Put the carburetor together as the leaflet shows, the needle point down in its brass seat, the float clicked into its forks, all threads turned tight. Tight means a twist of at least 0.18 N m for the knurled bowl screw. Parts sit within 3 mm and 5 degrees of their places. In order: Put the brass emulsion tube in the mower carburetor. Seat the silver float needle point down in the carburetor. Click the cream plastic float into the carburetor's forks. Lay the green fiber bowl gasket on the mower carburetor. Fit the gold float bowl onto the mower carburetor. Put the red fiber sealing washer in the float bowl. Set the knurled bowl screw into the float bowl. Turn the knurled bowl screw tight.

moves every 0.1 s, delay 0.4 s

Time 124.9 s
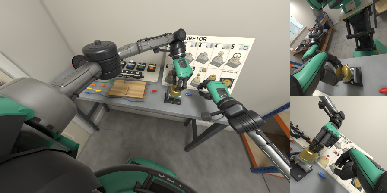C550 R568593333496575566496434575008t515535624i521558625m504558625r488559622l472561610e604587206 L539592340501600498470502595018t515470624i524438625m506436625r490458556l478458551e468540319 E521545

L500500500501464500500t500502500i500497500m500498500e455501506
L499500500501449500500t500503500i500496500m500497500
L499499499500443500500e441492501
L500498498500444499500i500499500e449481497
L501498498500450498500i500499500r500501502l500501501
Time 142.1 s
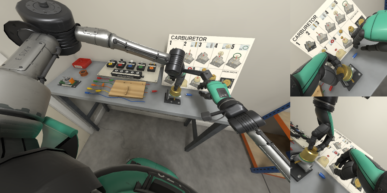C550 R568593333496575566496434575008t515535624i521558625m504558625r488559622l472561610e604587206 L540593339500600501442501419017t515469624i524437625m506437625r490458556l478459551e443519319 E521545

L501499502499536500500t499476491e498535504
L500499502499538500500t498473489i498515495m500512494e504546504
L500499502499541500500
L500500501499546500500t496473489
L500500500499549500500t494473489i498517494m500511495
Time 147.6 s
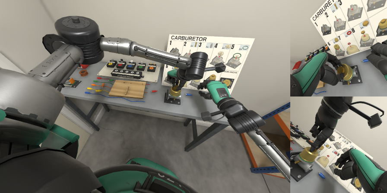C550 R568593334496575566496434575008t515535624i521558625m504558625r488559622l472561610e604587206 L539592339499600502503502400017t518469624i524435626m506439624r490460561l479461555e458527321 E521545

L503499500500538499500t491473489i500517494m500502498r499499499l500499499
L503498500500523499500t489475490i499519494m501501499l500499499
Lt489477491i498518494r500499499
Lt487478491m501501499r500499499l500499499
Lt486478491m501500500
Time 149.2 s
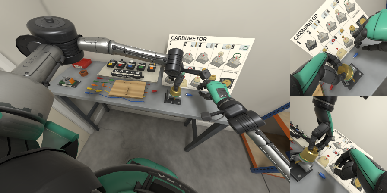C550 R568593333496575566496434575008t515535624i521558625m504558625r488559622l472561610e604587206 L539592340501600501459501409021t523472624i524431626m505440623r490459556l478459551e442526321 E521545

Lm500501500r500500502l501501503
hold
Lt499496500i500503500m500503500r500501504l500500503
Lt499494500i500505500m500508500
Lm500507500
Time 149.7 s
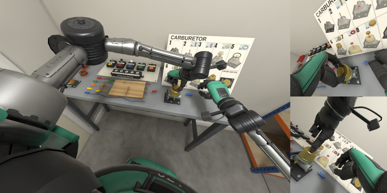C550 R568593333496575566496434575008t515535624i521558625m504558625r488559622l472561610e604587206 L539592339500600502521502402031t516476624i524430625m506430625r490459562l479461556e461527320 E521545

L500499500t500495500i500505500
Lt500499500i499501500m500501500
Lt502483495i498508498m500507497r500500498l500499498
Lt503469487i497515494m499514493r500500497l501500497
Lt504464483i497519493m499517492l501499497
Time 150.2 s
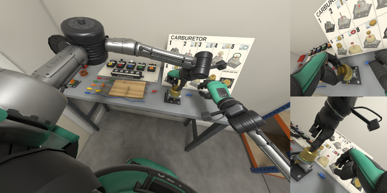C550 R568593333496575566496434575008t515535624i521558625m504558625r488559622l472561610e604587206 L539592339499600502521502402021t515471625i524434626m506436625r490460566l479461560e461527320 E521545

L500499500500502500500t504467485m500515493r500500497l501499497
L500499501500509500500t505467484i498520493m500516493r500500497
L500499501500517500500t505467485m500515493r500500497l500500498
L500499501500528499500t503468486i498519494m499514494r500500497l500500498e473495502
L500499502500537499500t501470487i497518494m500511495l500500498
L501499502500541500500t498472488i497516494m500509496r500499497l500499498
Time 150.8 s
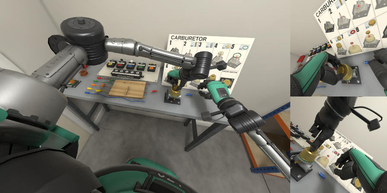C550 R568593333496575566496434575008t515535624i521558625m504558625r488559622l472561610e604587206 L539592339499600502518502402016t515468624i523435625m506438624r490460562l479460556e461527320 E521545

L501499502500542500500t495475490i497515495m501506498l500499498e465497498
L502499501500542499500t491477491m501504498
L502499500501538499500t487478491i499515495m501502499r499499499l500499499
L502498500501524499500t483479492m501500500l500499499
Lt486479492m501498500r500499499
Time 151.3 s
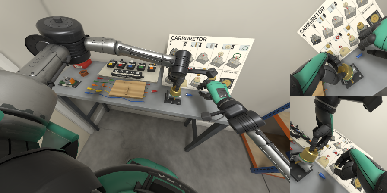C550 R568593334496575566496434575008t515535624i521558625m504558625r488559622l472561610e604587206 L539593340500600501461501408014t524468624i524435625m505443623r490460558l479460553e447527321 E521545

Lt489479492i498515495r500498499
Lt499480493i497516495m501500500
Lt505491498i498511497m500501500r500499500
L501498495499499500500t504504502i500501500m500501500r500501500
L501498495499496500500t503507502i501497500m499500499
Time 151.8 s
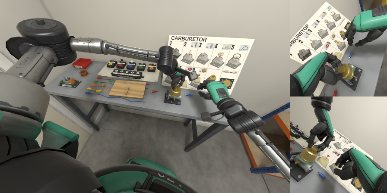C550 R568593334496575566496434575008t515535624i521558625m504558625r488559622l472561610e604587206 L539593341501600502426502432009t508463622i525435625m506444623r490458556l478458551e436527320 E521545

L502499495500491500500t503507502i500496500m500499500r500501500
L502499495500482500500t504507502i500496500m500498500
L502500495499464500500t504505501i500496500m500497500e529496503
L503500496499448500500t505508501i500495500m500492500r500501502l500501501e545497503
L503500497500440500500t508510502i499497500m500491501r500501504l500502504e554502501
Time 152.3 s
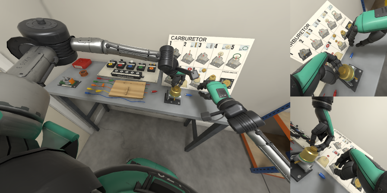C550 R568593333496575566496434575008t515535624i521558625m504558625r488559622l472561610e604587206 L539592341501600501429502429006t504460621i525435625m506443623r490458556l478458551e437527320 E521545

L502500498501444500500t510510502i499500500m500490502r500501503l500501503
L500500498501466501500t506505501m500495501r500501506l501501505
Lt502501500m500499500
Lm500501500r500500504l500500503
L499500500500499500500t499499500r500500502l500500502
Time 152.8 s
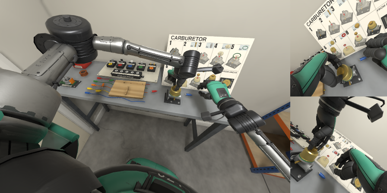C550 R568593333496575566496434575008t515535624i521558625m504558625r488559622l472561610e604586206 L540592340501600501501501400028t511474624i525429625m506433624r490459559l478460553e453526321 E521545

Lr500500502
Lt500498500i499503500m500502500l501501502
Lt500492500i499509500m500508500
Lt500496500i499502500m500501500
Lt501483496i499507498m500508498r500499498l500500498
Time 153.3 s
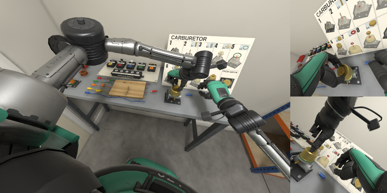C550 R568593333496575566496434575008t515535624i521558625m504558625r488559622l472561610e604586206 L540592340500600502521502402031t515476624i524430625m506430625r490460565l478460558e461528320 E521545

L500500499t503471488i498514495m500512494r500500497
Lt505463482i498519493m499517492l501500497
L500500500500502500500r500500497l501499497
L500500501500509500500t503472488i498517494m500513495r500500497
L501500501500517500500i497518494r500500497l500500498
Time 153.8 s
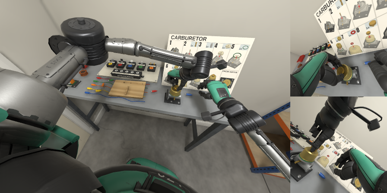C550 R568593333496575566496434575008t515535624i521558625m504558625r488559622l472561610e604586206 L540592339500600501521501402019t515470624i523435625m506436624r490460565l479461559e461528320 E521545

L501500502500528500500t503468485i497520493m501514494r500500497l500500498e475495502
L501500502500537500500t503464482i497521492m500515493l500500498
L502499501500541500500t500465483m500513494r500499497l500499498e463496500
L502499501500542499500m500511495l500499498
L503499501500543499500t493468485m500509496r499499498
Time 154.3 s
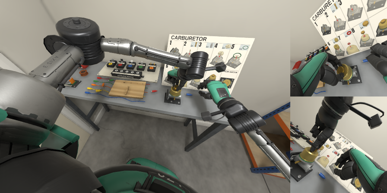C550 R568593333496575566496434575008t515535624i521558625m504558625r488559622l472561610e604587206 L540592339500600502504502400017t517468623i524435625m506438624r491460560l479460555e458527321 E521545

L504499500501539499500t490469486i496520493m500507497r499499499l500499499e475500497
L504498499501524499500t486471487i497520493m500504498
Lt483473488i497519493m501502498r500498499l500499499
L504498499500503499500t481475489m501501498
Lt480477490i497518494m502500499
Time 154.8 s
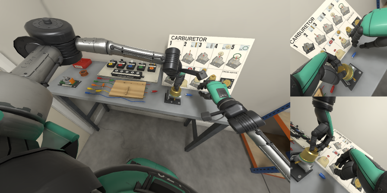C550 R568593333496575566496434575008t515535624i521558625m504558625r488559622l472561610e605587206 L539593340500600501436501423011t529466623i524435625m505445622r490459557l479459552e440527320 E521545

Lt480478490i498517494
Lt489484494i498512496m501500499
L504498499500500500500t495495499i499504499m500501500
L504498499500498500500t500501500i500499500m499500500
L504498499501492500500i500499500m500499500
L503498498501482500500t499501500i500498500m500497500
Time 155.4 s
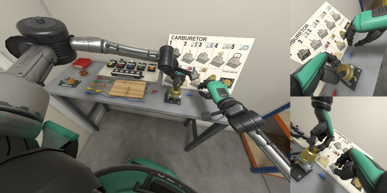C550 R568593333496575566496434575008t515535624i521558625m504558625r488559622l472561610e605587206 L539592340501600501427501432011t528466623i524435625m505444623r490457556l478458551e437526320 E521545

L503499497500464500500t499501500i500497500m500497500e527498503
L503499497500449499500t496504500i500495500m500492501r500501502l500501501
L503499498500442500500t492506501i500498500m501490501r500502504l500502504e554500500
L502500498500445500500t490505501m502490502r500501503l501503504
L501499498501466501500t491503501i500501500m502495501r500501506l501501505
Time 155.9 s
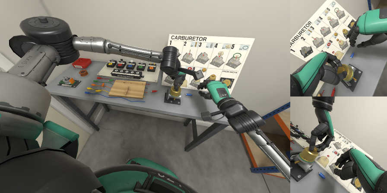C550 R568593333496575566496434575008t515535624i521558625m504558625r488559622l472561610e604587206 L539592340500600501438501422016t529469623i524433625m504442623r490457556l478458551e439526320 E521545

L499500499501488501500m501499501
Lt497501500r500501504l500500503
hold
Lt499497500i500503500m500503500r500500503l500500502
L501499499t499495500i500505500m500505500r500500502
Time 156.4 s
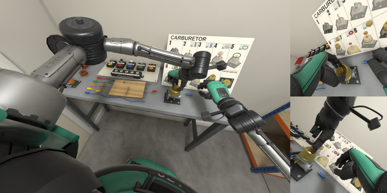C550 R568593333496575566496434575008t515535624i521558625m504558625r488559622l472561610e604587206 L540592339500600501519501402030t519475624i524430625m506430625r490459560l479461555e460527320 E521545

Li500505500
Lt500496500i500505500m500505500
Lt500496500i500501500m501500500
Lt500501500i499501500m500501500
Lt501484495i498509497m500508496r500500499l501500499
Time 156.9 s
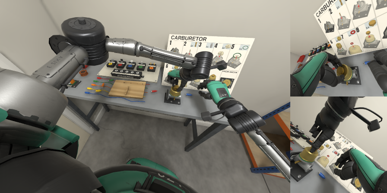C550 R568593333496575566496434575008t515535624i521558625m504558625r488559622l472561610e604587206 L540592339499600502521502402025t515473624i524433625m506433625r490460566l478461559e461527320 E521545

L500500500t503470488i497517494m499516493r500500497l501500497
L500500500500502500500t505462481i497522491m499520490
L500500500500508500500r500500497
L499500500500517500500t504463481r500500497l500500498
L499499501500528500500l500500498
L500499501500537500500t501465483m500517492r500500497l500499498e465496502
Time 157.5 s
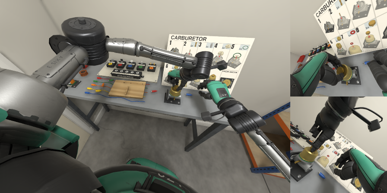C550 R568593333496575566496434575008t515535624i521558625m504558625r488559622l472561610e604587206 L540592339499600502520502402017t515469624i523436625m506436625r490460564l479460557e461527320 E521545

L500499502500541499500t498467484i497520492m500515493r500500497l500499498
L500499502500541499500t494469486i497519493m500513494l500499498e464497498
L501499501500541500500t491470487i497518494m500510496r500499498l500499498
L502499501500538500500t488472488i497517494m500507497l500499498
L502499500500523499500t485474489i497517494m500504498r499499498
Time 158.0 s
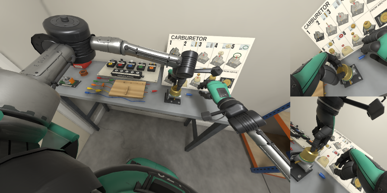C550 R568593333496575566496434575008t515535624i521558625m504558625r488559622l472561610e604586206 L540592339500600502482502402015t522468623i524436625m506438624r490460560l479460554e451526321 E521545

Lt481477491i497516495m501502499r499499499
Lt480480491i497515495m501501499
Lt480482493i498514496m502500500r500498499
Lt490487496i498510497m501500500r500499499
Lt496496499i499503499r500501500
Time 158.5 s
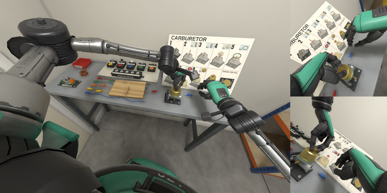C550 R568593333496575566496434575008t515535624i521558625m504558625r488559622l472561610e604587206 L539593340501600501427501432011t529466623i525436625m505444623r490459557l478458551e437527320 E521545

Lt500500499i500499500m499500500
L502499499500501500500t499501500i500498500m500498500
Lt498501500i500498500m500497500
Lt498501500i500497500m500496500
Lt496506501i500494500m500493501r500500502l500501501
Lt491512501i500492500m501486501r500502503l500501504
Lt489511501i499495500r500501506l500501503
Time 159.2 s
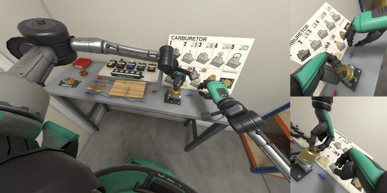C550 R568593333496575566496434575008t515535624i521558625m504558625r488559622l472561610e604587206 L539592340501600501426502432014t531468623i525435626m504444623r490459557l478458551e437527320 E521545

Lt491506501m502493501r500500504l501501505
Lt494501500r500500503l500500503
Lr500500502l500500503
L500498500r500500502
L500493499r500500502
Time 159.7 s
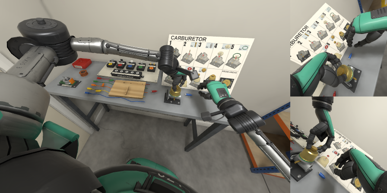C550 R568593334496575566496434575008t515535624i521558625m504558625r488559622l472561610e604587206 L540592340501600501426502433033t523477624i525427626m505431624r490460559l478459553e436527320 E521545

L500486499r500500502l501500501
L498478499e497488498
L495471498l500501501e492483496
L485467494l500501501
L476467490
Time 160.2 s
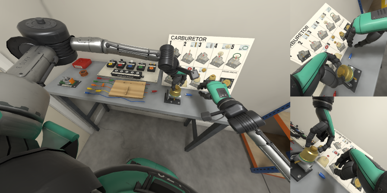C550 R568593333496575566496434575008t515535624i521558625m504558625r488559622l472561610e604587206 L540591340501600501426502433038t516479624i524427626m506427625r490460564l478460558e436526320 E521545

L469476487
L468482487
L471488488
L477491490
L486495493
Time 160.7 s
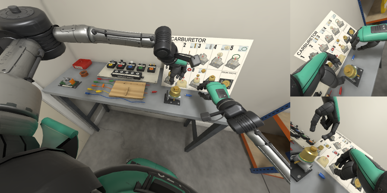C550 R568594334496575566496434575008t515535624i521558625m504558625r488559622l472561610e604587206 L534577338501600501426502433038t516479624i524427626m506427625r490460566l478461559e429521317 E521545

L493497497
hold
hold
hold
hold
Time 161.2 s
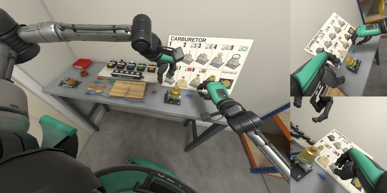C550 R568594334496575566496434575008t515535624i521558625m504558625r488559622l472561610e604587206 L521571332502600502426502433038t516479624i524427626m506427625r490460566l478461559e416520312 E521545

hold
hold
hold
hold
hold
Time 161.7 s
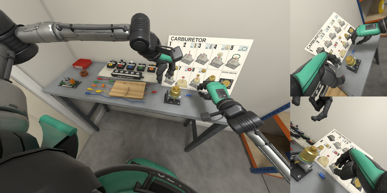C550 R568594334496575566496434575008t515535624i521558625m504558625r488559622l472561610e604587206 L520571332501600501426502433038t516479624i524427626m506427625r490460566l478461559e415520311 E521545

hold
hold
hold
hold
hold
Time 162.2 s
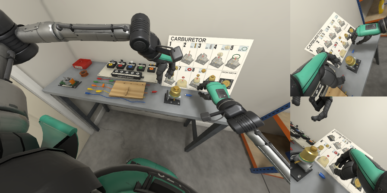C550 R568594334496575566496434575008t515535624i521558625m504558625r488559622l472561610e604587206 L520571332501600501426502433038t516479624i524427626m506427625r490460566l478461559e415520311 E521545

done
